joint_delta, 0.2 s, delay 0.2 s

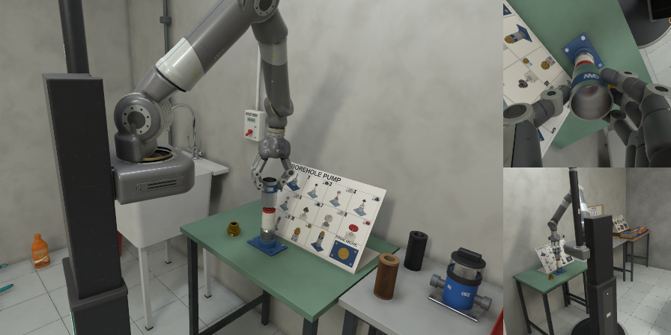R joints 34 38 46 121 -52 47 -127, 502 48 250, -4 3 -100, -89 44 5, 50, tips 0 -34 176, 30 26 177, 0 39 179, -30 25 177. Torso joints 937. Base. Camera -174 -838 659, 53 79 -30, 84 -55 4

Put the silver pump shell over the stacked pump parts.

R496512491497487500482485t500512497i500499500m500482497r500500500 B500500500
